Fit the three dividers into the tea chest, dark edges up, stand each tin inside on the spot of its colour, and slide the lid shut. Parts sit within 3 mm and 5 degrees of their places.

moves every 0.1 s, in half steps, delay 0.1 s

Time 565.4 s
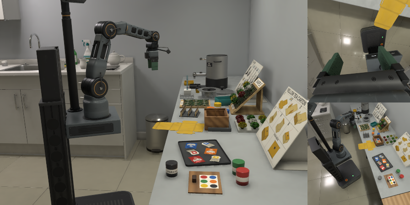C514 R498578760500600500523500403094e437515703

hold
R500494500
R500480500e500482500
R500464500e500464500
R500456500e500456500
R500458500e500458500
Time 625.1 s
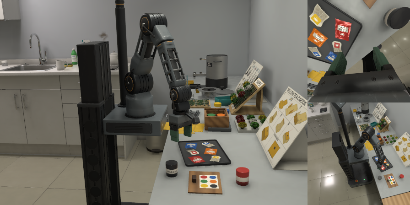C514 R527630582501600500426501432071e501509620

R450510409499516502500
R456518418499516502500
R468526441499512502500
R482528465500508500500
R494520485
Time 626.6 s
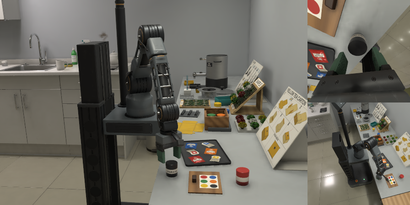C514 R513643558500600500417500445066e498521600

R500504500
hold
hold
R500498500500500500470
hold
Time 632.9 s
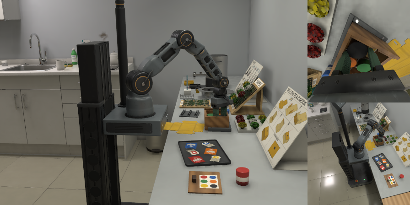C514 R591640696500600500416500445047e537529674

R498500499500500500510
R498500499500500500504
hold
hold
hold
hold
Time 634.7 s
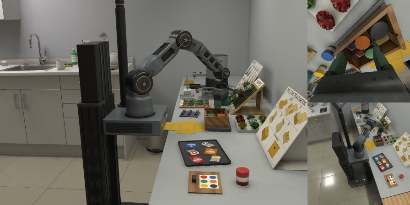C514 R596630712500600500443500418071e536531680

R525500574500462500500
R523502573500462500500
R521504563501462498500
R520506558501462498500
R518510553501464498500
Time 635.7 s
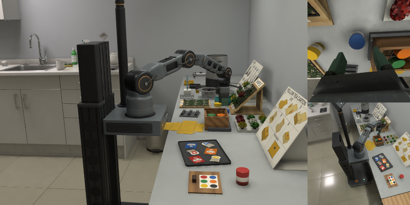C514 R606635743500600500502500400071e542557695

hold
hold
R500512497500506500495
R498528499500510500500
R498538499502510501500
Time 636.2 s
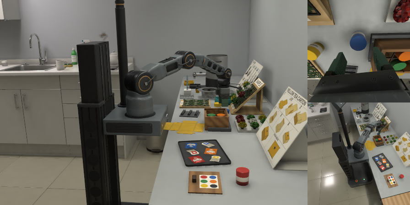C514 R606637743500600500503500400071e542558696

R500538500502508501500
R500528500
R500514500
hold
R500500500
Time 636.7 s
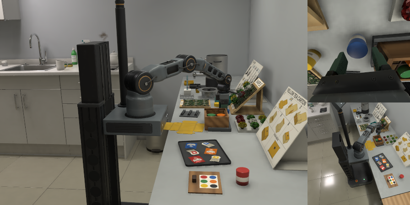C514 R606645743499600500497500400066e543563696

R500500500500500500470
hold
hold
hold
hold
hold
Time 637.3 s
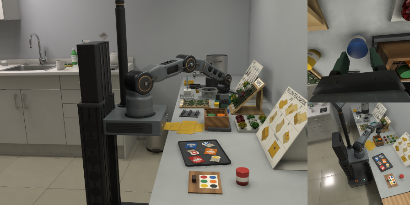C514 R606645743499600500497500400051e543563696

hold
hold
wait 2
R500482500
R500460500
R500432500
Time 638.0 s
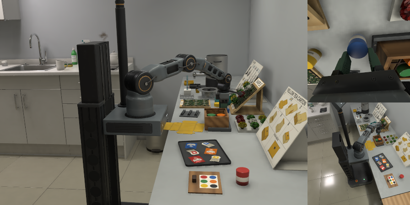C514 R606642743500600501497501400047e543562696

R500418497500498500500
R498418493500484500500
R493430487499470502500
R489444476499464502500
R485458465500462500500
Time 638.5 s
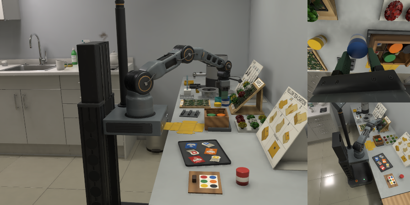C514 R605623741499600500512500401047e540550694

R476472453500462500500
R471484443499462502500
R471494441499462502500
R471502441499464502500
R473508445500466500500
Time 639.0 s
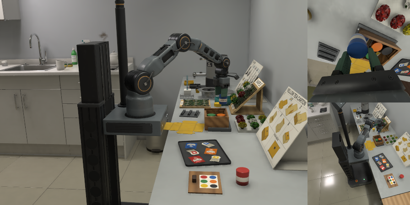C514 R599618727499600500546501411047e535534686

R478514454500468500500
R485520470499474502500
R491524482499482502500
R496516492
hold
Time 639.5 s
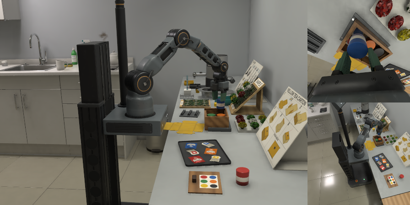C514 R594623718499600500566501425047e533528681

hold
R500504500
R498514499501498498500
R497526500
R499538502
R500550500
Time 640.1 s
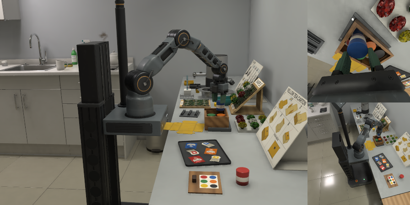C514 R594626718499600500567501425047e534529682

R500554500
R498550499
R498540499
R498524499
hold
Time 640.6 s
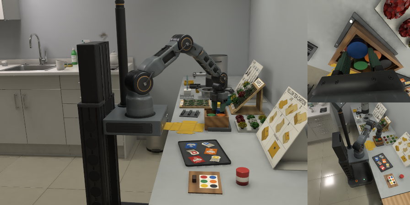C514 R594639718499600500566501425047e538536684

hold
hold
R500500500500500500510
R500500500500500500504
hold
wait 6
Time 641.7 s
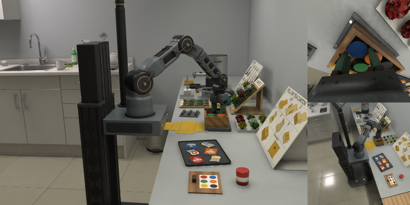C514 R594640718499600500566500425051e538536684

hold
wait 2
R500484500
R499468494500500500520
R497458472
R494458444
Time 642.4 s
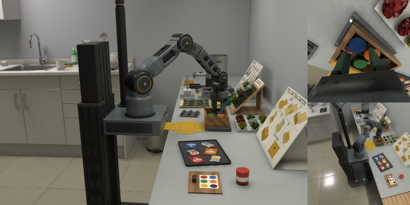C514 R594636717499600500567500425051e537534683

R493468417
R492484398
R491494390
R490498392
R490500392
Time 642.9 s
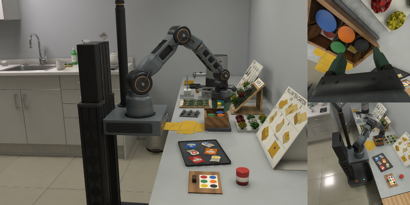C514 R592630692500600501566501425071e533524671

R490502389
R490500389
R490500392
R490500392
R491500390
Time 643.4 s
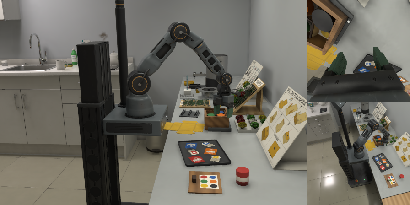C514 R590630662500600501566501425071e532519657

R488500390
R488500390
R491500390
R491500390
R491500390
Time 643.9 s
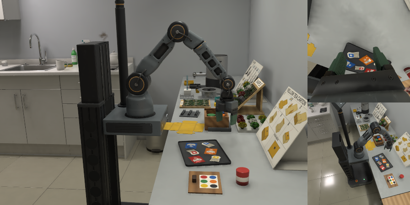C514 R587630632500600501566501425071e530518643

R490500392
R491500390
R491500390
R491502390
R491500390
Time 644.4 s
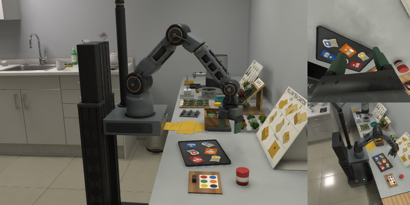C514 R585630603500600501566501425071e530521629

R488500390
R490500392
R491500390
R491500390
R490500392
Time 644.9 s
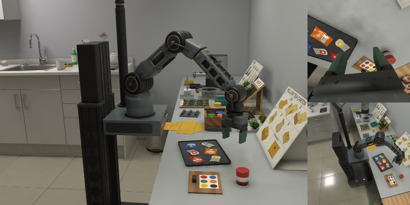C514 R583630573500600501566501425071e529528615

R490500392
R490502392
R490504392
R492510398
R492518411
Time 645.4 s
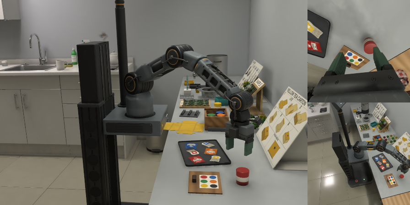C514 R580630543500600501567501425071e529542600

R495526437
R498528465
R501518486
hold
R500500500
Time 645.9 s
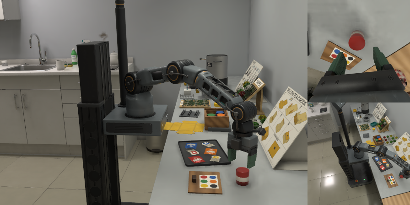C514 R580636531500600500567501425071e529558592

hold
R500502500500500500495
R499514502
R497528503
R497538503
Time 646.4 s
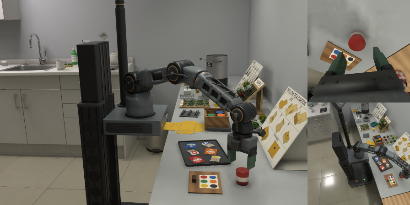C514 R579638531500600500567500425071e529558592

R497538503
R499528502
R500512500
R500504500
hold
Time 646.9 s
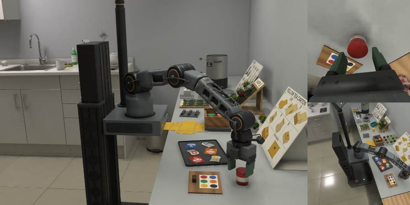C514 R579645531500600500567500425066e529562591

R500500500500500500470
R500500500
hold
hold
hold
hold
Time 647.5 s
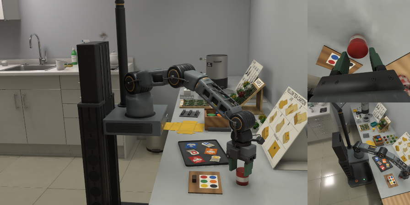C514 R579645531500600500566500425049e529562591

hold
hold
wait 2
R500482500
R500460500
R500432500
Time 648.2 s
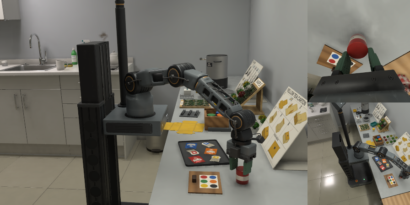C514 R579643531500600500566500425047e529561591

R499414504
R500406523
R501414547
R504436575
R503464598
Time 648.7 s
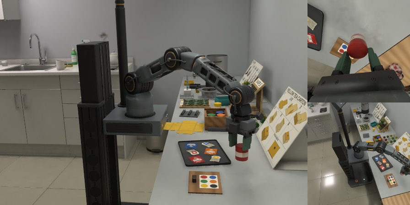C514 R579621538500600500566500425047e527544597

R503484611
R502494612
R502500612
R503502611
R504500613
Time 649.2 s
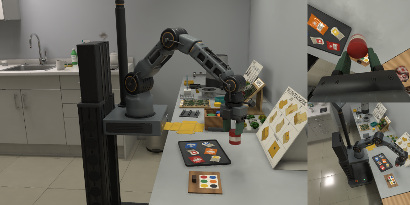C514 R579617568500600500566500425047e524525613

R504500613
R502500612
R502500612
R503500611
R503500611
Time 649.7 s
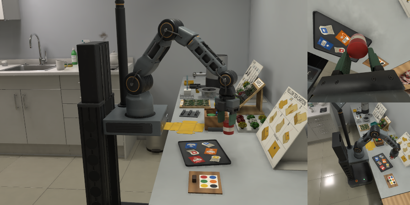C514 R579617598500600500566500425047e521515628

R503500611
R503500611
R503500611
R505500612
R505500612
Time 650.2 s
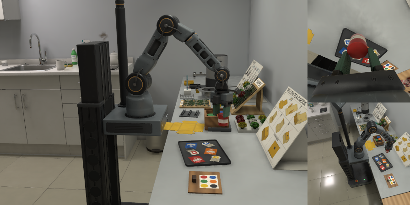C514 R579618628499600500566500425047e519510641

R503498611
R503498611
R505500612
R505500612
R505500612
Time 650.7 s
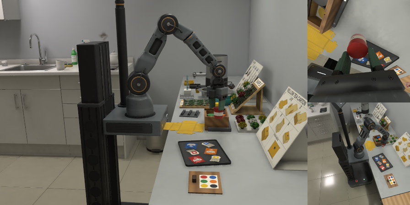C514 R580617659500600500566500425047e518509653

R505500612
R505500612
R504500613
R504500613
R505500612
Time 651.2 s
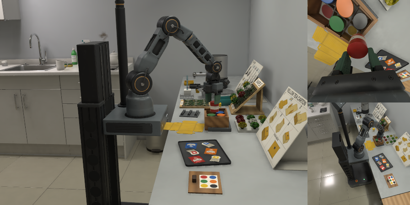C514 R580617689499600500566500425047e520512665

R506502610
R504508606
R505516596
R503522569
R503526541
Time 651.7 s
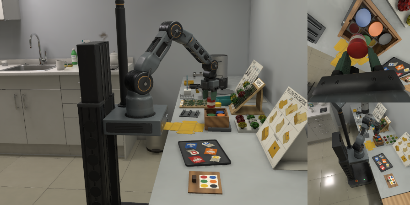C514 R580620716499600500567500425047e523518678

R503518518
hold
hold
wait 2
R501506498
R501516498
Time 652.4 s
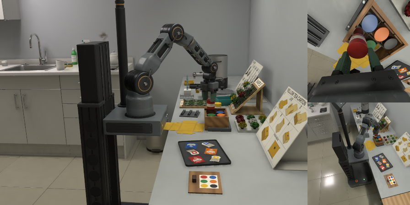C514 R580623720499600500566501425047e525521681

R502528501
R502538501
R500546500
R498554499
R498550499
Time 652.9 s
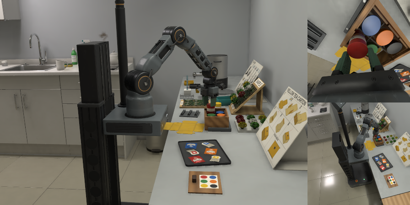C514 R580631720499600500566501425047e528525683

R500540500
R500522500
hold
hold
hold
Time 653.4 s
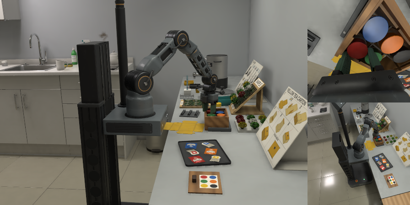C514 R580640720499600500566501425047e532530686

R501500498
hold
R501500498
hold
hold
R500500500502500501510
R500500500502500501504
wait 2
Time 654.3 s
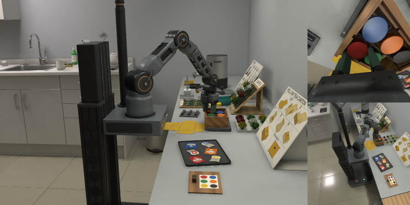C514 R580640720499600501566501425047e532530685

hold
hold
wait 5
R499498502
hold
hold
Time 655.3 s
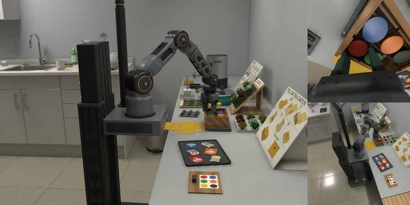C514 R580640720499600501566501425051e532530685

hold
R501486498
R500470500
R498454499
R500448500
R501452498
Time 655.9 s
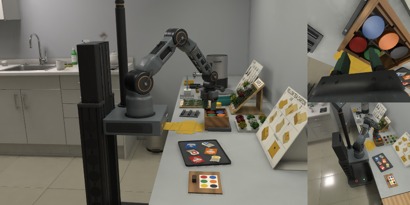C514 R580634720499600501566501425051e529526684

R500466500
R500482500
hold
hold
B499500500
